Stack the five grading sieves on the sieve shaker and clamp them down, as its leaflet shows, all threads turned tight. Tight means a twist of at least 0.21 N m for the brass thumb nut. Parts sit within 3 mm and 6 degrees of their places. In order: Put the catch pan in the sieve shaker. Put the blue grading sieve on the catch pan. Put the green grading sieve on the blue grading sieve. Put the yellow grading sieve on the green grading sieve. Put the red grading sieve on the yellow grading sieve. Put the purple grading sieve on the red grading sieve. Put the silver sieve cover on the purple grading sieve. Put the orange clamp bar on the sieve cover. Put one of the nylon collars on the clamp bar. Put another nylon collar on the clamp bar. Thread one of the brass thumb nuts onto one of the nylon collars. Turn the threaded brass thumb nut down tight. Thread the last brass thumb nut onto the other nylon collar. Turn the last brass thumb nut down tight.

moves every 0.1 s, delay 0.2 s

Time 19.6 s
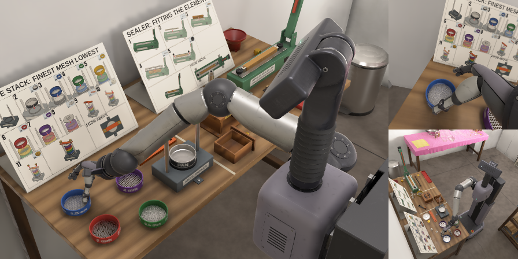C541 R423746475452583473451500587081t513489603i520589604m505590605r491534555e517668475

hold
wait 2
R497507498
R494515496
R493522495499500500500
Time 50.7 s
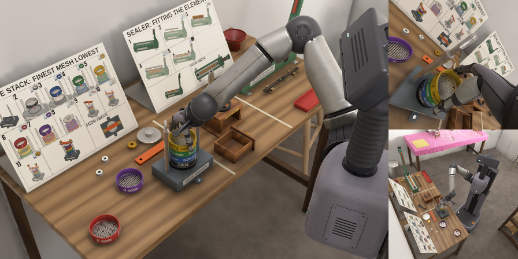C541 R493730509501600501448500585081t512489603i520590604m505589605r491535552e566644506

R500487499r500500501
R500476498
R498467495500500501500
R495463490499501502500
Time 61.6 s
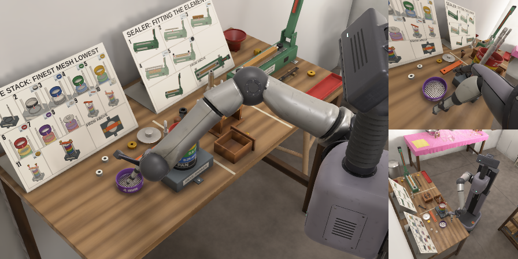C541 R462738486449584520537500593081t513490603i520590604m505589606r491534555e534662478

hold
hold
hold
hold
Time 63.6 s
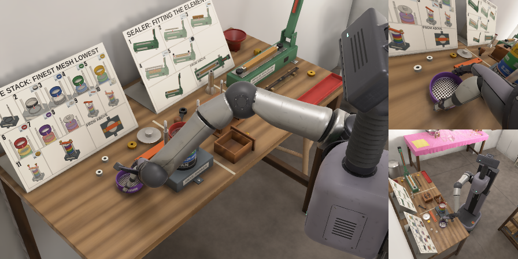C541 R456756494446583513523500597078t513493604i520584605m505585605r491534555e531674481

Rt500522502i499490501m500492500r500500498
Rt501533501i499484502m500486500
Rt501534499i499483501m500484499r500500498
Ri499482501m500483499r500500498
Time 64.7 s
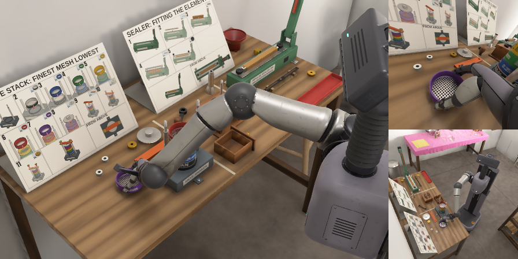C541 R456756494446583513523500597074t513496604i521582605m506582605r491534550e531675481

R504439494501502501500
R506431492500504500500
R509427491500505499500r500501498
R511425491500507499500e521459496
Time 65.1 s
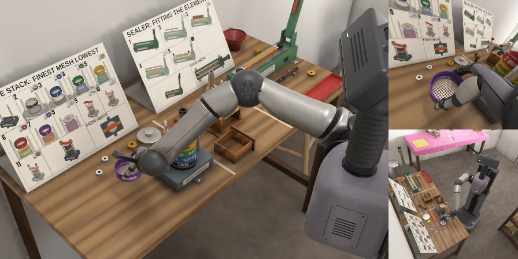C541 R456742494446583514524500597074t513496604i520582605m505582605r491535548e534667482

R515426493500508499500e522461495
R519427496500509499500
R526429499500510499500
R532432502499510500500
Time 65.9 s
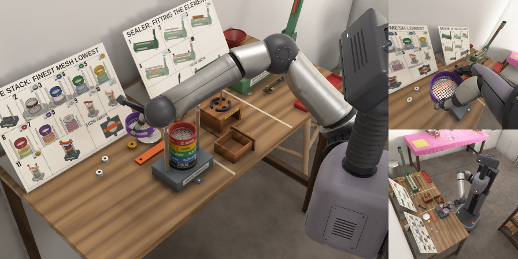C541 R470699493450584522541500591074t513496604i520582605m504582605r491536547e549643482

R563494512500513500500
R558511513500513500500
R546527515500513500500
R532538517500513500500
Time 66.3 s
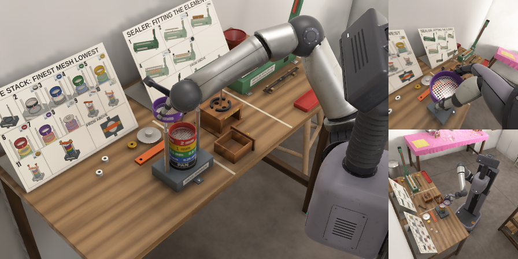C541 R488692496452583528552501585074t513496604i520582605m504582605r491536547e562634487

R515546521500512499500t500531500m501485499
R501549523500511499500
R492544522501509500500
R488535518501507500500
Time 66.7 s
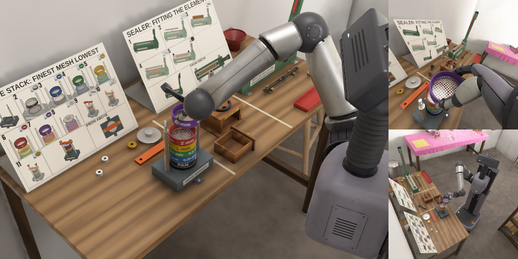C541 R498703502457583534563501578074t513496604i520582605m505582605r491536547e565634491

R491521512501505500500
hold
R498503502
hold
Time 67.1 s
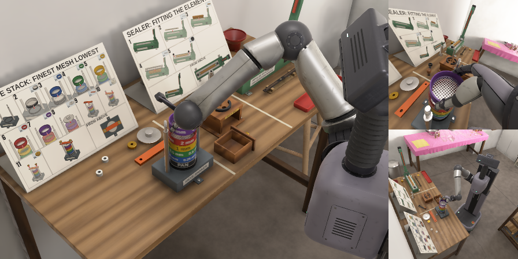C541 R495714508460583538569500573074t512496604i520582605m505582605r491536547e558640492

R500500499
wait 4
R500499498
Rt502531500
hold
hold
R501502499499500500500
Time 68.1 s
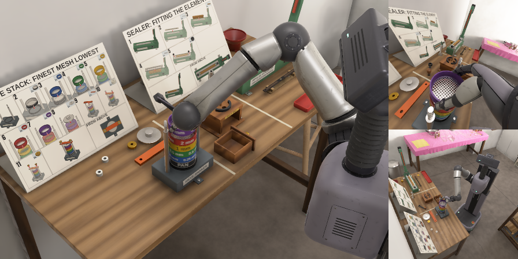C541 R494714508460583538569500572074t512496604i520582605m505582605r491536547e556641492

R501505499498500499500
R501510499
R500512499t502523501i499487501m500488499
R500511500t501508501i500496501m500496500
Rt500499500i500501500m500501500
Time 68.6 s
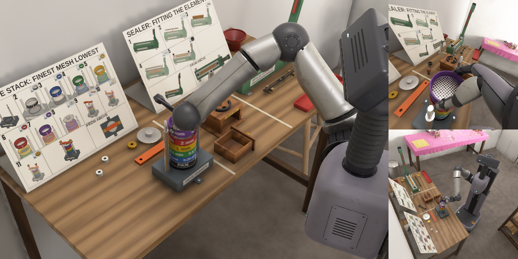C541 R495716508461584537569501572074t512496604i520582605m505582605r491536547e556641492

R501504499t499498500i500502500m500502500
Rt499498500i500502500m500503500
R502500498t500497499i500504499m500504500
Rt500496499i500505499m500505500r500499504
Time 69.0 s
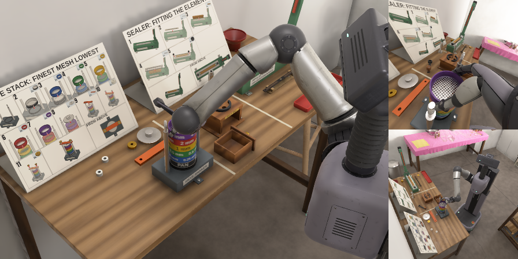C541 R494719508461584537569501572078t513493604i520584605m505584605r491536547e555643493

R501499499
Rt500499500r500499504
Rm500501500r500499505
hold
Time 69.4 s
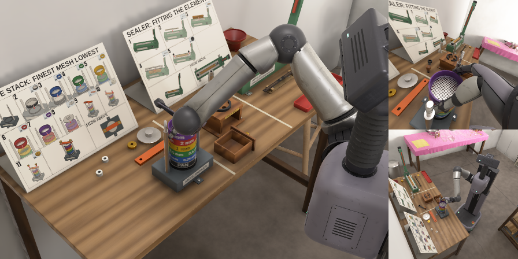C541 R495719508461584537569501572081t512489603i520589604m505589605r491535549e555642493

R501498498r500499504
R507495493
R514490486
R523482478
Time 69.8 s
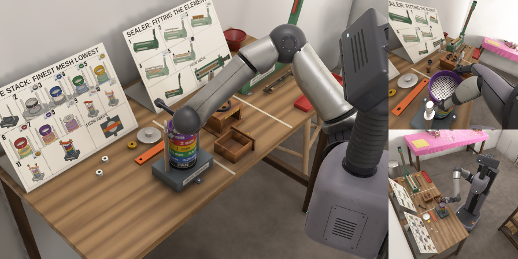C541 R495719508461584537569501572081t512490603i520590604m505589605r491534554e555642493

R528476473
R525477473
R518484478
R507494491
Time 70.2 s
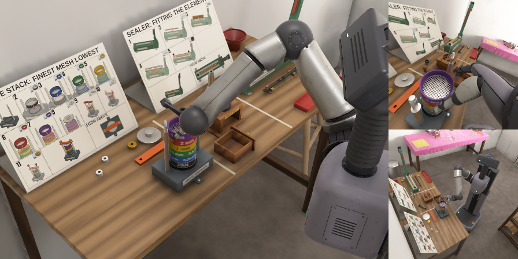C541 R500715503461584537569501572081t512490603i520590604m505589605r491534556e559638491

R498501503
R495504507
hold
hold
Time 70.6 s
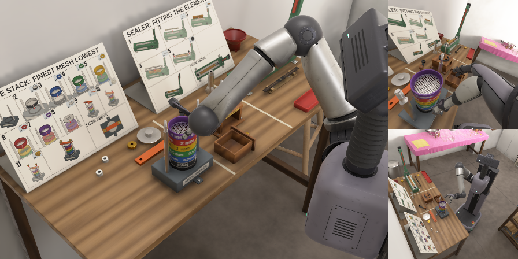C541 R504711499461584537569501572081t512490603i520590604m505589605r491534556e562636490

hold
hold
R500497499e500496497
R500492499e500491497
R500484499e500483497
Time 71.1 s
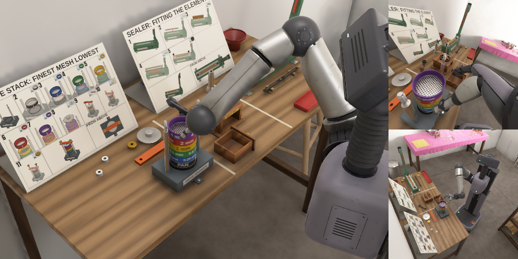C541 R503712500461584537569501572081t512490603i520590604m505589605r491534556e561637491

R500475499e500477498
R500468499e502471499
R500466499e502470500
R500467499e501470500
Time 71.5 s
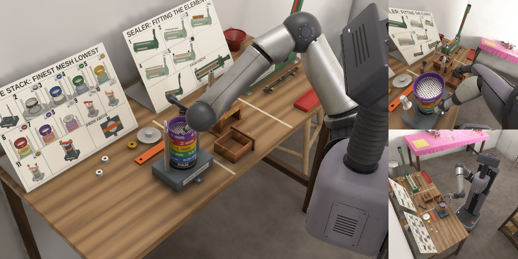C541 R503709500461584537569501572081t512490603i520590604m505589605r491534556e561633490

R500468499e501470500
R500470499e500471500
R500470499e500471500
R501471499e500471500
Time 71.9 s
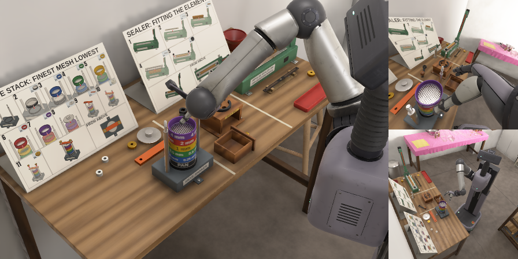C541 R503698500461584537569501572081t512490603i520590604m505589605r491534556e562623490

R501471499e500471500
R501472499e499471500
R500475499e497472500
R500482499e496479500
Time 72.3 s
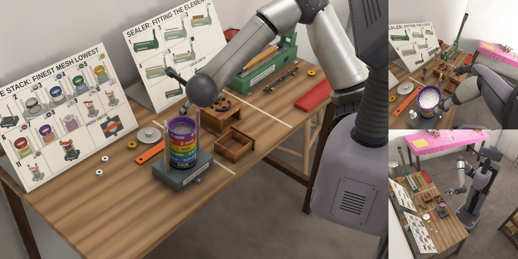C541 R503689500461584537569501572081t512490603i520590604m505589605r491534556e562614490

hold
hold
hold
hold
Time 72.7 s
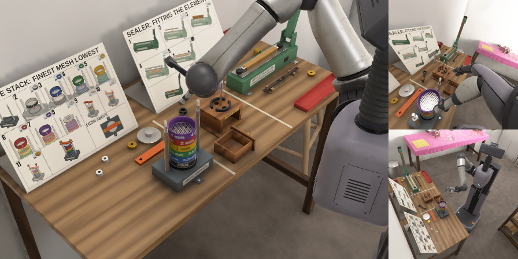C541 R503683500461584537569501572081t512490603i520590604m505589605r491534556e561607490

B501499501
B505495507
B514486519
B525476533
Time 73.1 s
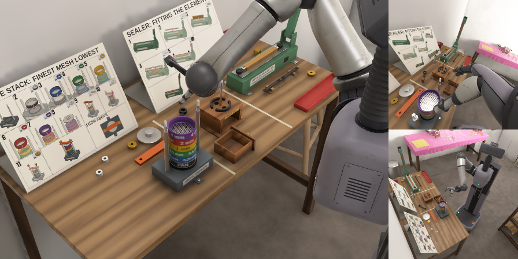C541 R503683500461584537569501572081t512490603i520590604m505589605r491534556e561607490

B535467545
B541461553
B545458558
B546458560
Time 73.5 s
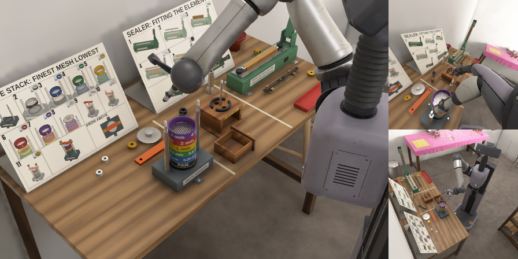C541 R489683504457584533561501579081t512490603i520590604m505589605r491534556e550607498

B544460558
B539464551
B532470542
B523478530
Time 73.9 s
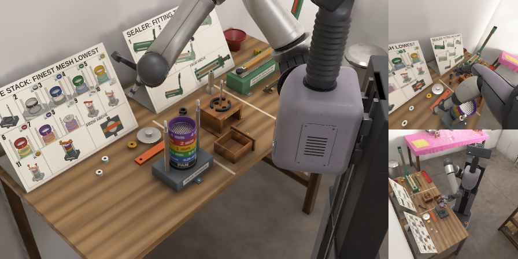C541 R464683508452584525547501588081t512490603i520590604m505589605r491534556e526607512

B512488516
hold
hold
hold
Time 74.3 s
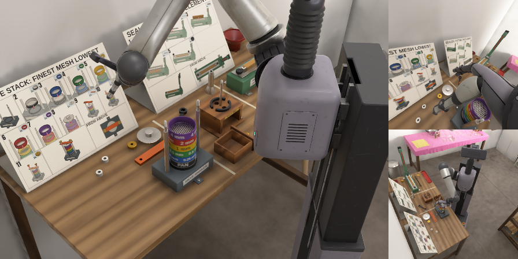C541 R453683509451584521540501592081t512490603i520590604m505589605r491534556e512607518

hold
R498501502
hold
hold
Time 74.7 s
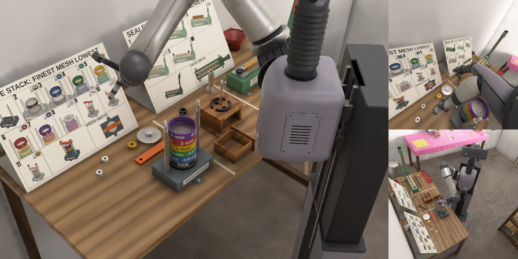C541 R454683508451584521540501591081t512490603i520590604m505589605r491534556e512607518

hold
hold
hold
hold
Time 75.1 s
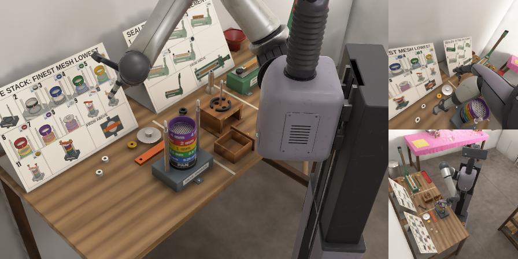C541 R454683508451584521540501591081t512490603i520590604m505589605r491534556e512607518

Ri498500500m500493500
Ri496500500m499474495
Ri494499500m499455478
Ri494499500m500459463
Rm501475464
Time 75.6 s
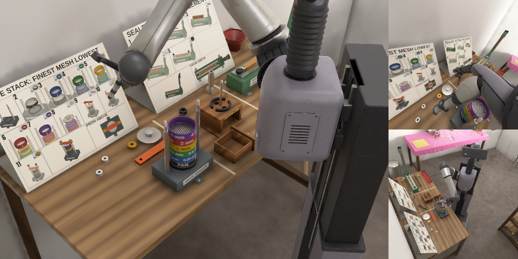C541 R454683508451584521540501591081t512490603i518590604m505579605r491534556e512607519

Rm501492479
hold
Rm500499497
R501502501500502500500t500504501i500496501
